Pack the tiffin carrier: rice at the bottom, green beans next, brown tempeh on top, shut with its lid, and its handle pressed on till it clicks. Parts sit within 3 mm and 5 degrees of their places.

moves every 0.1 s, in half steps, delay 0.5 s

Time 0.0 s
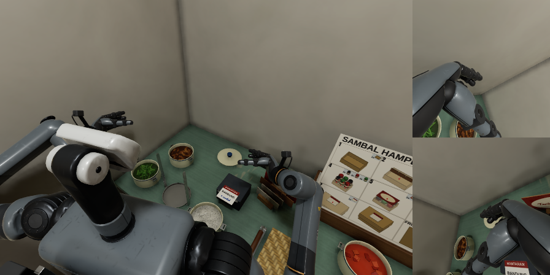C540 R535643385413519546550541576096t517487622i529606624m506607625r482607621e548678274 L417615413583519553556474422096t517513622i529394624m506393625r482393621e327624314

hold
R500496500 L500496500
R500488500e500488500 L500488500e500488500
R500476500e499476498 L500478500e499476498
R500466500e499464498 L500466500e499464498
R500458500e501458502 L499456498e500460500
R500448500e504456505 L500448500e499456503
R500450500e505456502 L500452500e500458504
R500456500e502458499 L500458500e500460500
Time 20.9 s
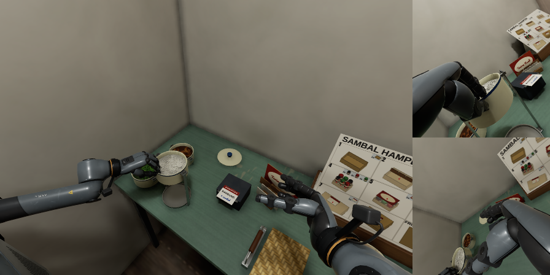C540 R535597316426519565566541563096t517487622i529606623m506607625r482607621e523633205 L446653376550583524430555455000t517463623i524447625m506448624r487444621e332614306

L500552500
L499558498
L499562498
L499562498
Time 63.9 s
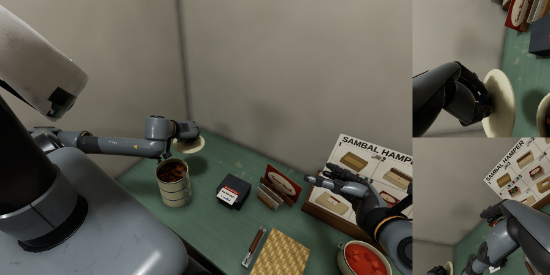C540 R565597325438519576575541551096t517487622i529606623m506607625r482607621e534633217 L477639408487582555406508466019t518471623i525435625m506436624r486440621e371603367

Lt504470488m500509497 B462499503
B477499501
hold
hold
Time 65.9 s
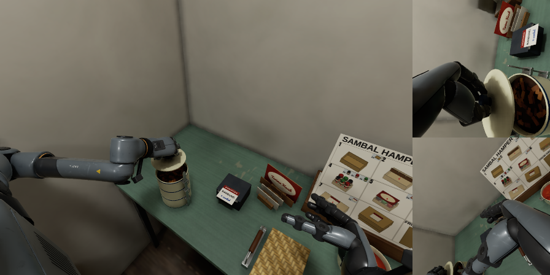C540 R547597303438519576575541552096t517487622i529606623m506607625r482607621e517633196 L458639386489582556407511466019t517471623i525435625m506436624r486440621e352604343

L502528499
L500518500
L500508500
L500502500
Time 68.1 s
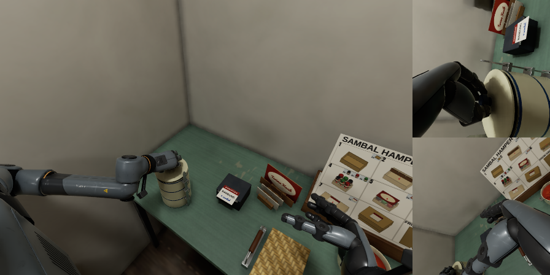C540 R547597303438519576575541552096t517487622i529606623m506607625r482607621e517633196 L458655386491579560407514466019t517471623i525435625m506436624r486440621e352613337

hold
L500500500
hold
Lt506471489i498522491
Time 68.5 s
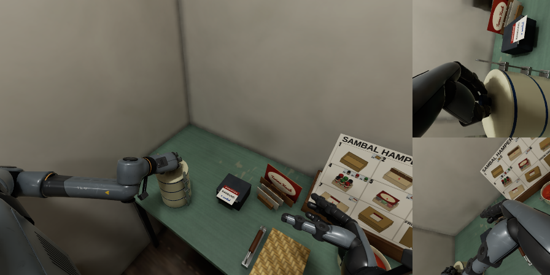C540 R546597303438519576575541552096t517487622i529606623m506607625r482607621e517633196 L459657386491579560407515467019t516471623i525435625m506436624r486440621e352614336

hold
hold
hold
Lt503485495i499511496m500505498
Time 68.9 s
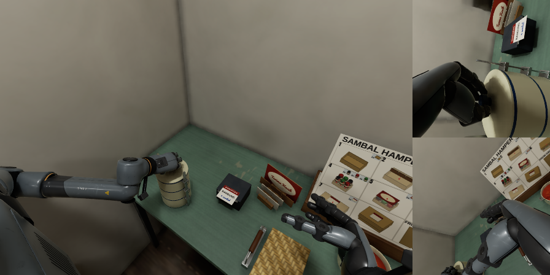C540 R547597303438519576575541552096t517487622i529606623m506607625r482607621e517633196 L459657386491579560407515466019t516471623i525435625m506436624r486440621e352614336

Lt500499500i500500501m500501500
Lt500501500i500499500m500499500r500499500
Lt500501500i500499500m500498500r500498500
L498502501t500501500i500498500m500498500r500497500
Lt500502500i500498500m500497500r500496500
Lt500509500i501492499m500491500r499487500
Li501492499m500489500r499487500
Lm500493500
Li500498500m500498500
Lt501501501m500501500
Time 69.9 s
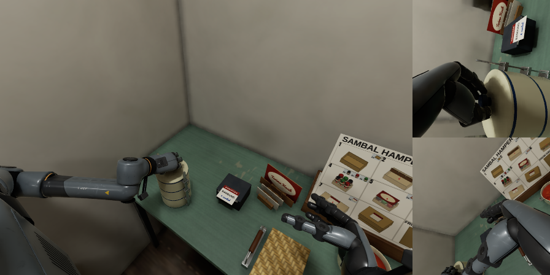C540 R547597303438519576575541552096t517487622i529606623m506607625r482607621e517633196 L459657386491580560407515467025t516474623i525432625m506432625r486437621e352614336

hold
Lm500501500
hold
hold
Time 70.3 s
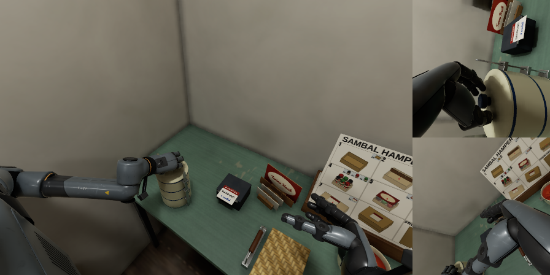C540 R547597303438519576575541552096t517487622i529606623m506607625r482607621e517633196 L458657386491580560407515466041t516482623i526425624m506424625r485425621e352614336

hold
L500484500t501499500r500501500
L503464501i500501500m500501500
L510446504500502500500
L524436506498504501500
L553438509493510499500
L580448511490516496500
L594458508486522493500
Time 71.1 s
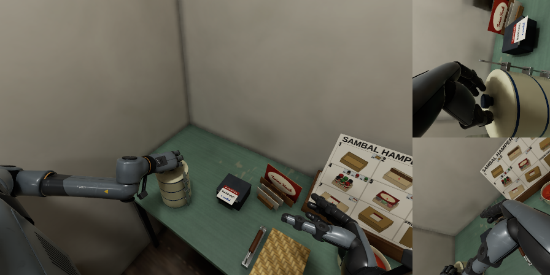C540 R547597303438519576575541552096t517487622i529606623m506607625r482607621e517633196 L459653386491580560407515466040t517481624i526425624m506425625r485425621e352612338

L594468499484528491500
L592472489481530490500
L589476480481530490500
L586482472481532490500
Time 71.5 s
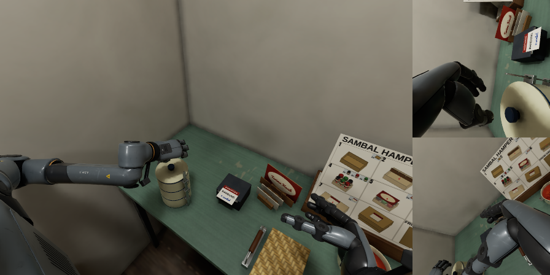C540 R546597303438519576575541552096t517487622i529606623m506607625r482607621e517633196 L470640388496582557405514473039t517481624i526426624m506425624r485425621e360610346

L584486467481532490500
L581492459481532490500
L578496454481530490500
L574500447481530490500
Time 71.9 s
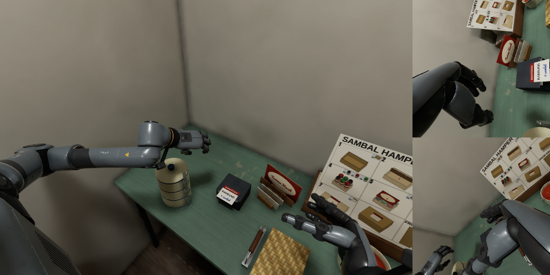C540 R547597303438519576575541551096t517487622i529606623m506607625r482607621e517633196 L491634385512589544402518492039t517481624i526426624m506425624r485425621e374609355

L569504440480532488500
L563510436478532489500
L557516432479530491500
L549524429481530490500
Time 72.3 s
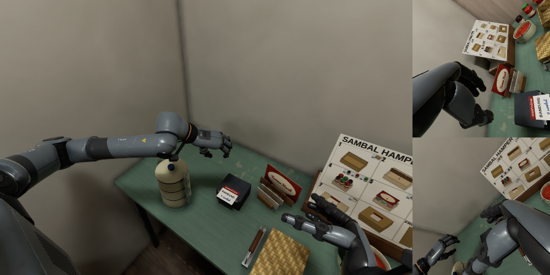C540 R547597303438519576575541551096t517487622i529606623m506607625r482607621e517633196 L510632376527593526404524512039t517481624i526426624m506425624r485425621e386607360

L541530425481530490500
L535538426481530490500
L527544427481530490500
L519556430482530492500
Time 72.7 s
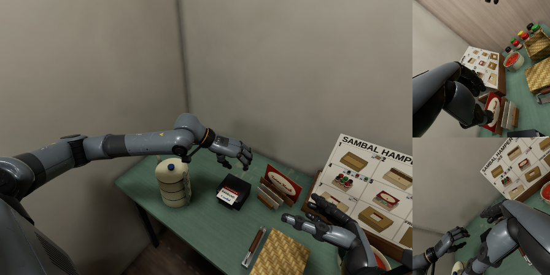C540 R547597303438519576575541551096t517487622i529606623m506607625r482607621e517633196 L523634363536593507410533528039t517481624i526426624m506425624r485425621e395607361

L515566434484528493500
L509568447486522493500
L505562464490516496500
L503550480492512497500
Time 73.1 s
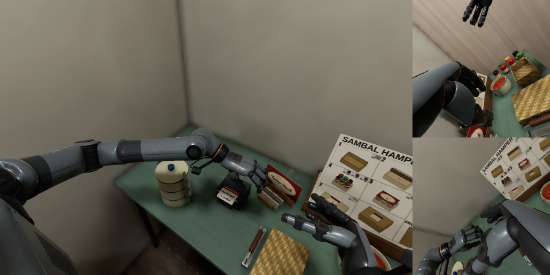C540 R547597303438519576575541552096t517487622i529606623m506607625r482607621e517633196 L533642344542589482422545544039t517481624i526426624m506425624r485425621e407612357

L501532493495508498500
L499516498
L500506500
hold
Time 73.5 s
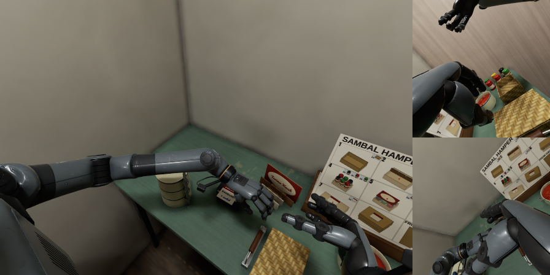C540 R547597303438519576575541552096t517487622i529606623m506607625r482607621e517633196 L535657332542584466433554551039t517481624i526426624m506425624r485425621e414621350

hold
L500512500
L500526500
L498540501
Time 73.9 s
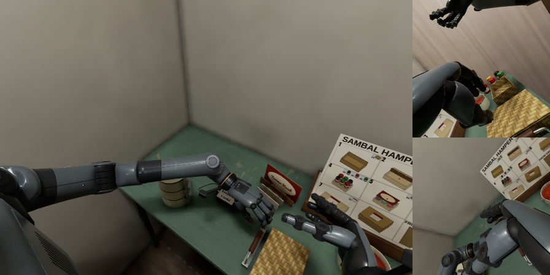C540 R547597303438519576575541552096t517487622i529606623m506607625r482607621e517633196 L536661331541583462435556552039t517481624i526426624m506425624r485425621e417622347

L498552501
L500564500500502500500
L500572500e526508479
L501572497e530506477
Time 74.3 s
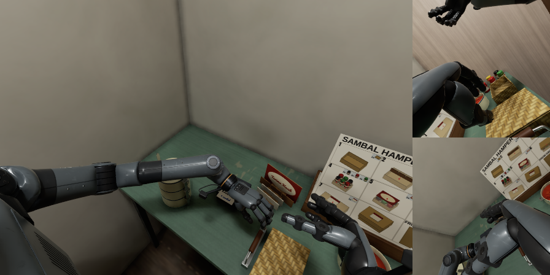C540 R547597303438519576575541552096t517487622i529606623m506607625r482607621e517633196 L536664330541583462435556552039t517481624i526426624m506425624r485425621e417623346

L505568496e536504473
L508558493e539502474
L510546492
L509530494
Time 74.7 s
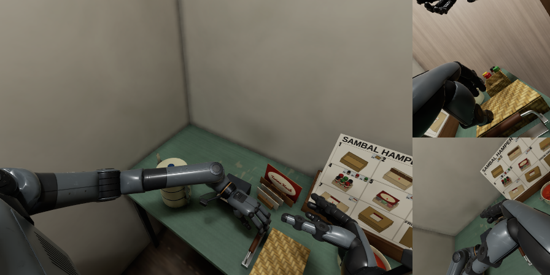C540 R547597303438519576575541552096t517487622i529606623m506607625r482607621e517633196 L535678330541583462436556553039t517481624i526426624m506425624r485425621e421626341

L504520494
L501510497
hold
hold
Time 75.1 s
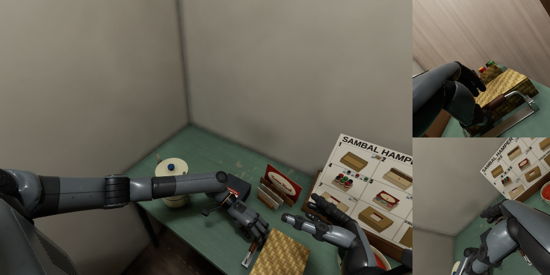C540 R547597303438519576575541551096t517487622i529606623m506607625r482607621e517632196 L537690329541583462436556553039t517481624i526426624m506425624r485425621e428626337

hold
Lt500497500i500502500m500503500r500502500
L500500500498500501500t500495500i500504500m500505500r500505500
Lt500495500i500504500m500505500
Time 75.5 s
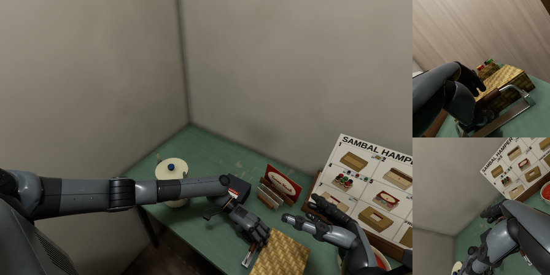C540 R547597303438519576575541552096t517487622i529606623m506607625r482607621e517633196 L538694328541583462436556553039t517481624i526426624m506425624r485425621e433626334

Lt500495500i500504500m500505500r500504500
Lt500495500i500504500m500505500r500504500
Lt500495500i500504500m500505500r500504500
Lt500495500i500504500m500505500r500504500
Lt500495500i500504500m500505500r500504500
Lt500495500i500504500m500505500r500504500
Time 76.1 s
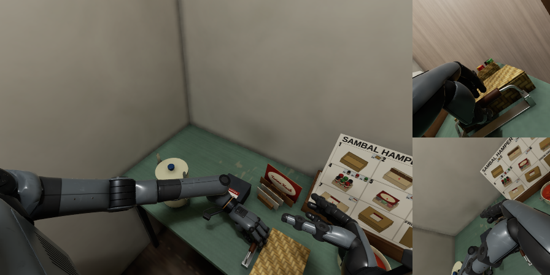C540 R547597303438519576575541552096t517487622i529606623m506607625r482607621e517633196 L538694328541583461436556552030t517476624i526429624m506430625r485430621e433626334

Lt500495500i500504500m500505500r500504500
Lt500500499i500504500m500500499r500504500
Li500505500m500500499r500504500
Lt501485495i500505498m500505498r500505500
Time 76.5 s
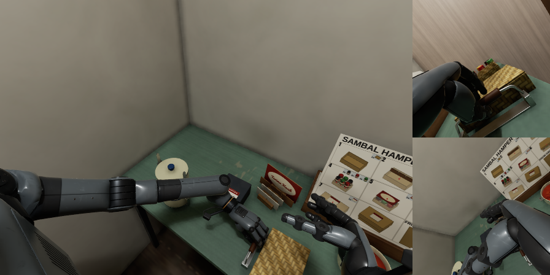C540 R547597303438519576575541552096t517487622i529606623m506607625r482607621e517633196 L538694328541583461436556552019t517471624i525434624m506436625r486434621e433626334

Lt503471490i499511496m500509497
Lt504462484i499516493m500511496r500504498
Lt504465484i499517493r500506498
Lm500512495
